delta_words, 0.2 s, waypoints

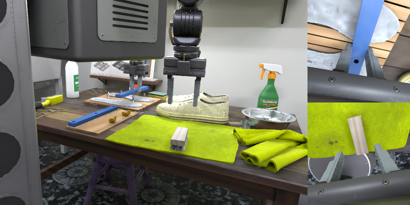R 89 156 676, 0 100 0, 97 0 -24, 60. L -78 219 1151, 0 100 0, 91 0 -41, 27. Base. Camera 291, 1 24 97, 100 -4 0

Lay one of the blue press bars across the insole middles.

R right 0 L left 1 down 11 away 3 tipaway 0 close 27 B500500500
